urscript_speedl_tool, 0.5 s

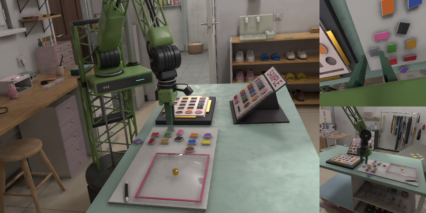R -2 456 1066, 0 100 1, -22 1 -97, 33. Base. Camera 495, -3 34 94, 100 10 0

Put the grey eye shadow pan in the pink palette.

speedl(in_tool([-0.001, 0.002, 0.019, -0.01, 0.00, 0.00]), a=5)
rq_move(166)
set_base([0.000, 0.000, 0.000])
